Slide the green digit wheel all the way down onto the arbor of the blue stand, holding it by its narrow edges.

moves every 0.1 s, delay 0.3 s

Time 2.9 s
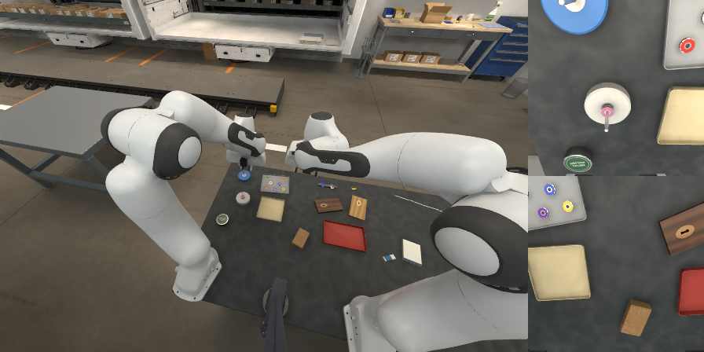C550 R547657383500600500596500471080e591565279 L480685413496598480598500482027e442567334

L531532523497497500500
L530534522497498500500
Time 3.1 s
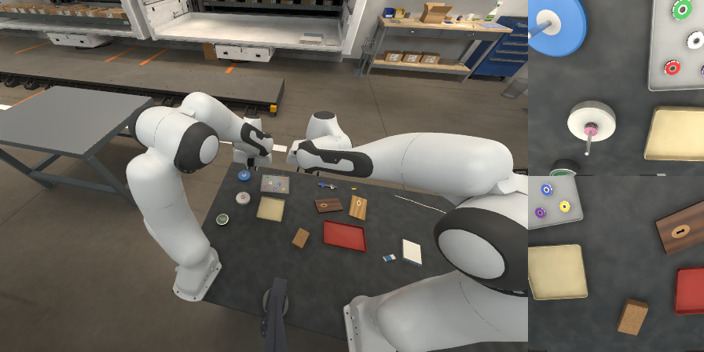C550 R548656383500600500596500471080e592565278 L487692419496597477599500483027e449572342

L526534520497498500500
L522532515498498500500
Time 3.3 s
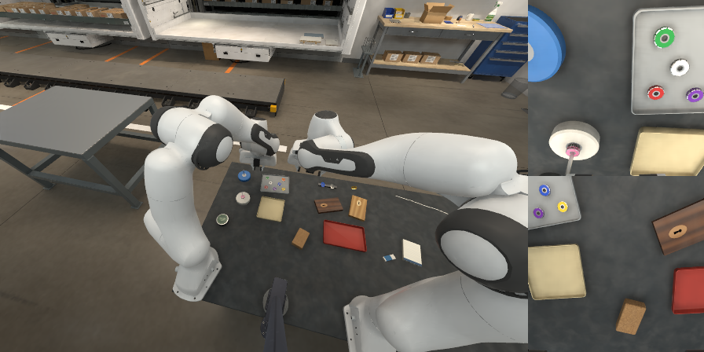C550 R549656383500600500596500471080e592565278 L494699423496597474599500486027e456578349

L514527511499498500500
L507521506499499500500
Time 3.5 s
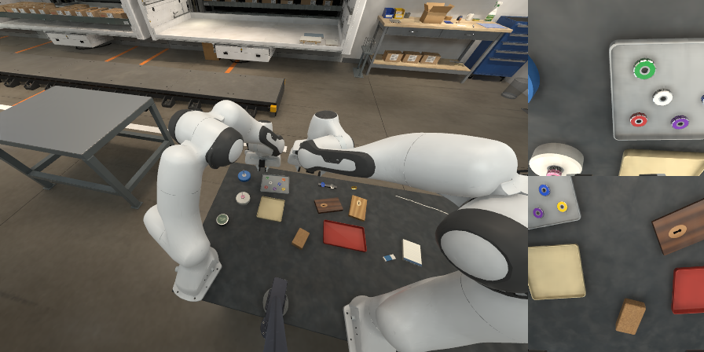C550 R549656383500600500596500471080e592565278 L500707428496596471599500487027e461586356

L503513503
hold
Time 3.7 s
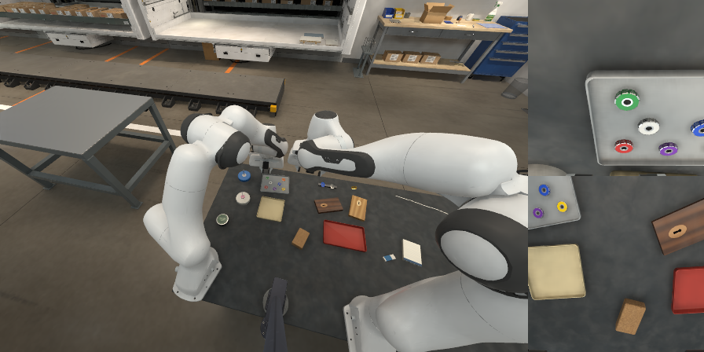C550 R549656383500600500596500471080e592565278 L503713430496595470599501488027e464591360

hold
L500499501
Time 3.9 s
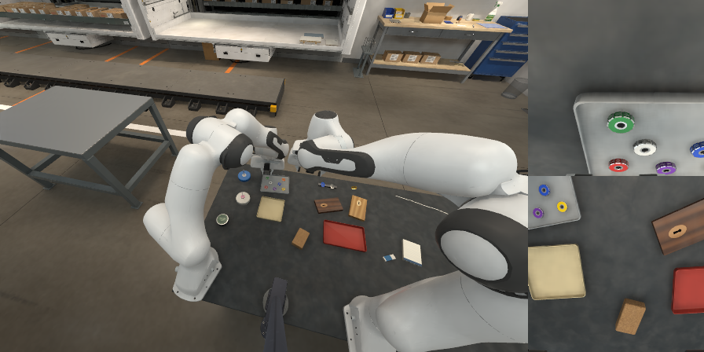C550 R549656383500600500596500471080e592565278 L504716431496595469599501489027e465594362

hold
L500504500
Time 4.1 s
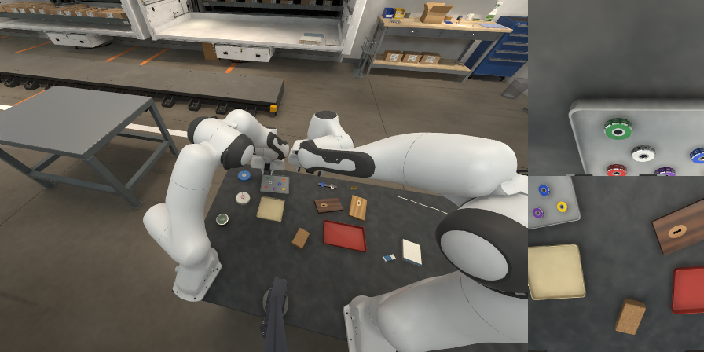C550 R549656383500600500596500471080e592565278 L504716431496595469599500489027e465594362

L501509499
L501513498
L501514499
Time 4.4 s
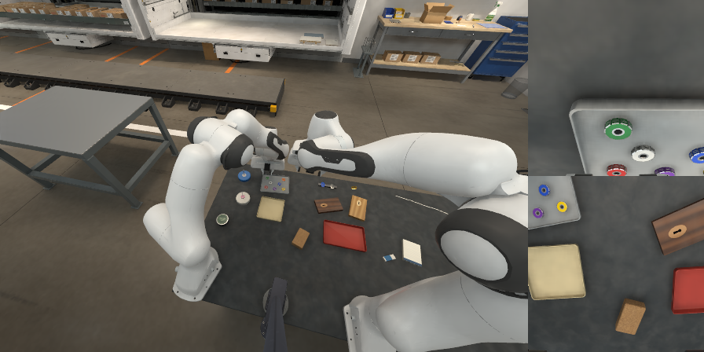C550 R549656383500600500596500471080e592565278 L504716431496595470599500489027e465594362

L500514500
L500511500
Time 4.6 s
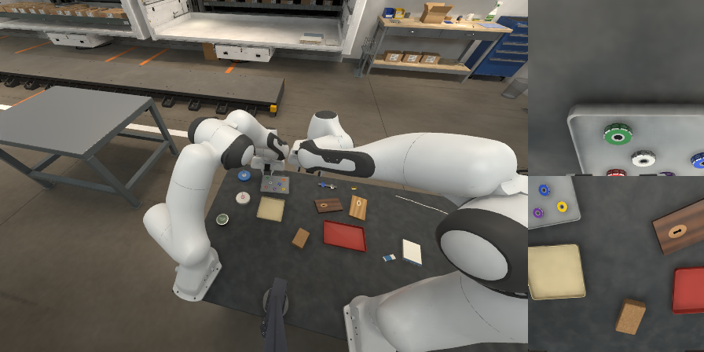C550 R549656383500600500596500471080e592565278 L505719431496595470599500489027e466595363

L500508500
L500506500
